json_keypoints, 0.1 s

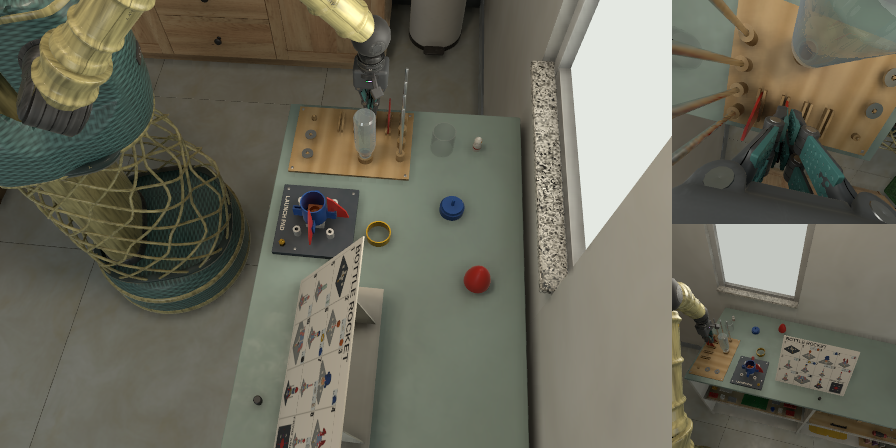R 745 -170 90, 0 0 -100, -96 28 0, 3. Base. Camera 577 -1101 1236, 2 47 -88, 99 -16 -6
{"arm": {"points": [745.3, -170.1, 210.1, 756.4, -173.1, 90.1, 734.3, -166.6, 90.1]}, "base": [0.0, 0.0, 0.000]}

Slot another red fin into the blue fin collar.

{"arm": {"points": [721.8, -170.7, 228.8, 731.2, -174.0, 108.8, 712.5, -166.9, 108.8]}}
